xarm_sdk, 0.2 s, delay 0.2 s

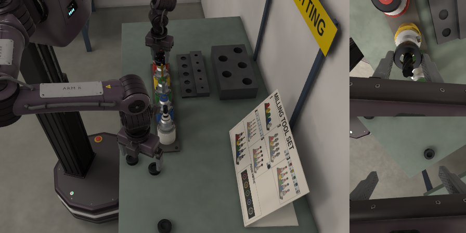R 454 -359 311, -1 0 -100, 98 -20 -1, 110. L 341 220 190, 0 1 -100, 100 -10 0, 49. Base. Camera 692 -855 1174, -16 61 -78, 97 25 -1
right.set_servo_cartesian([453.7, -358.9, 310.8, -179.5, 0.2, 78.4])
right.set_gripper_position(850)
left.set_servo_cartesian([341.2, 219.9, 190.3, -179.8, -0.3, 84.5])
left.set_gripper_position(381)
base.move(0.0, 0.0, 0.0)

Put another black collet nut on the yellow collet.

right.set_servo_cartesian([453.6, -358.9, 310.8, -179.5, 0.1, 78.4])
left.set_servo_cartesian([341.1, 220.5, 169.7, -180.0, -0.2, 84.4])
left.set_gripper_position(294)
base.move(0.0, -0.1, 0.0)
